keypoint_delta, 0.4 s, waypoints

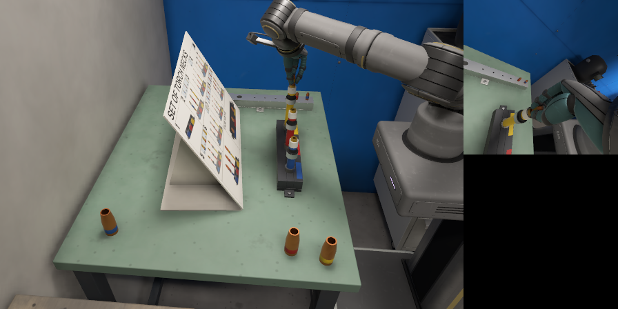R 158 438 823, 0 100 1, 65 -1 76, 1, tips 13 32 104, 21 44 105, 6 47 105. Base. Camera 627, 0 64 77, 100 0 0

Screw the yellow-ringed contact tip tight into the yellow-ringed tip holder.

R501499500510500497486501497t500499500i500500499m500501500
